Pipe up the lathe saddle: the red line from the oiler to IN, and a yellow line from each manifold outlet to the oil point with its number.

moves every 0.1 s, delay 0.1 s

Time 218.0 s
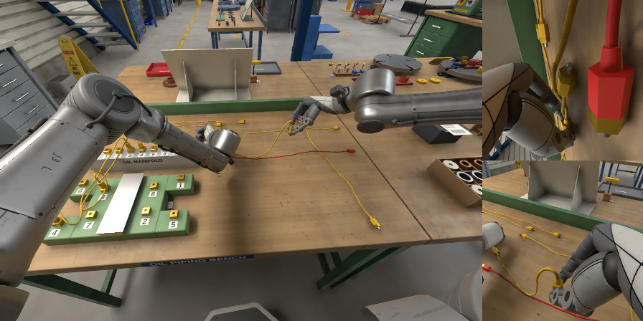C546 R545596376450586488477500597002t516537634i517562636m507549568r489547560e638529297 L454634400415552512486500401004t517462632i517432634m507453576r489456569e438550326 E491546

Rt495519493 Lt501487496i502513496m500500497r500500497
Rt495520493 Lt500492498i501510498m500500497r500500497
Rt495520493 L499502499t500495499i501506499m500500497r500499497
Rt495519493 Lt500497500i501504499m500500497r500499497
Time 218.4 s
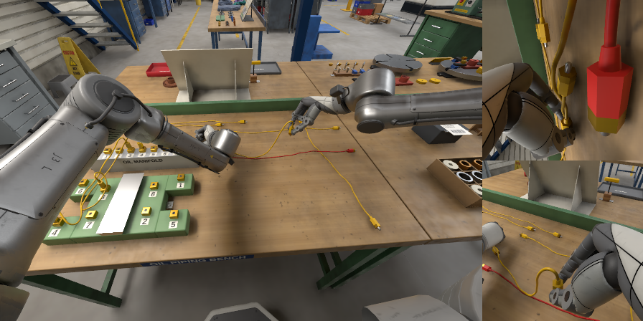C546 R545596376450586488477500597002t516537634i517562636m507549568r489547560e638530297 L453634400415552512486500401004t517462633i517432634m507453573r489456565e438550326 E491546

Rt495519493 Lt500498500i501503499m500499497
Rt495520493 Lt500499500i500502500m500499500r500499500
Rt495520493 Lm500500502r500500502
Rt495519493 Lt500491497i501510497m500501503
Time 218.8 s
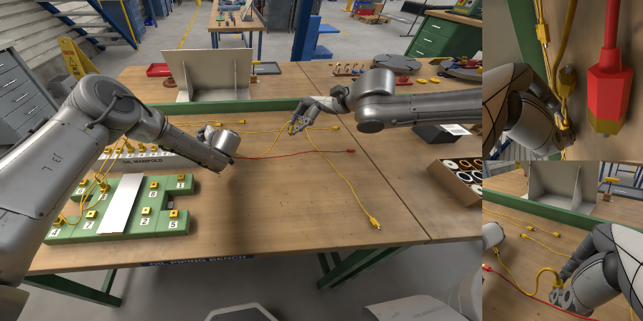C546 R545596376450586488477500597002t516537634i517562636m507549568r489547560e638530298 L454634400415552512486500401005t516463633i517432635m507452569r489455562e438550326 E491546

Rt495519493 Lt501481493i503520493r500500501
Rt495519493 Lt503475490i505525490m500499499r500499499
Rt495520493 Lt502475490m500499498r500499498
Rt495520493 L499502499t502476490m500499497r500499497
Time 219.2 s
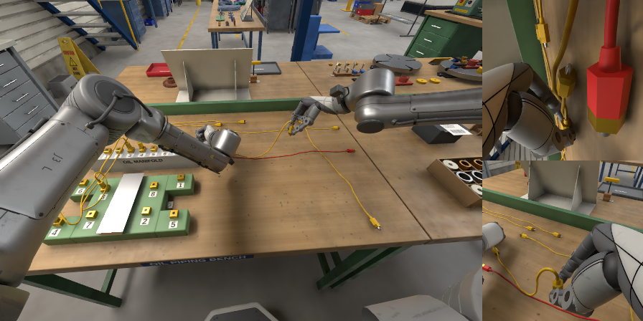C546 R545596376450586488477500597002t516537634i517562636m507549568r489547560e638530298 L453634400415551512486500401003t517462633i517433635m507453572r489455564e438550326 E491546

Rt495519493 Lt502476490
Rt495519493 Lt502476490
Rt495520493 Lt502475490m500500499
Rt495520493 Lt502475490r500500499
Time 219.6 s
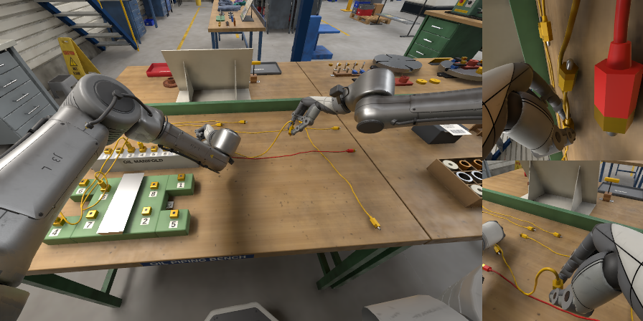C546 R545596376450586488477500597002t516537634i517562636m507549568r489547560e638530298 L453633401415551512487501401003t517462633i521434635m507452569r489454561e438550326 E491546

Rt495519493 Lt502475490i500524490
Rt495519493 Lt503475490
Rt495520493 Lt502474490
Rt495520493 Lt502477491i504521492m500500501r500500501
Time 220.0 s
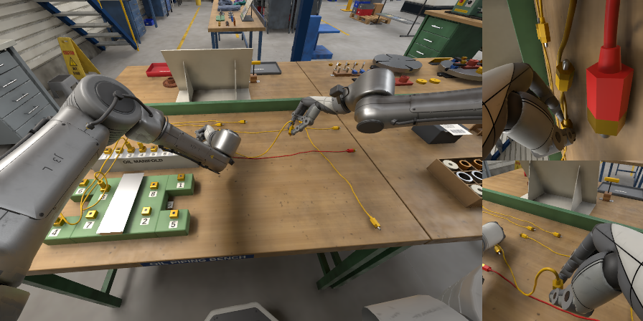C546 R545596376450586488477500597002t516537634i517562636m507549568r489547560e638530298 L453634401415551512487500401004t516462633i517434634m507452568r489454560e438550326 E491546

Rt495519493 L500500499t500490497i502510497m500502503r500502505
Rt495519493 L500499499t499505500i500497500m500500506r500503507
Rt495520493 Lt498510501i499493501m500501507r500501506
Rt495520493 Lt499507501i499496501r500501506
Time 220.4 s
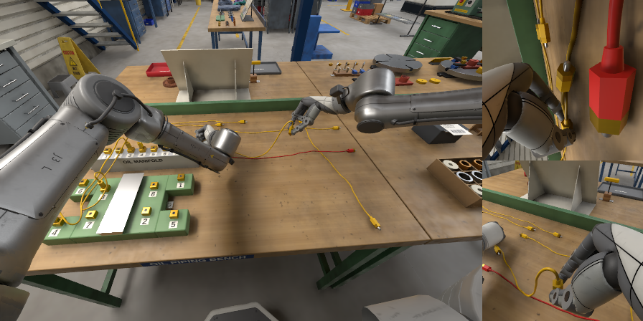C546 R545596376450586488477500597002t516537634i517562636m507549568r489547560e638529297 L454634400415552511486500401005t516464634i517433635m507453571r489456565e438550326 E491546

Rt495519493 L499499498i499497501m499500502r500500505
Rt495519493 L499500498m499500502
Rt495520493 L499501499i500501500m500500502r500500501
Rt495520493 L499501499m500500502
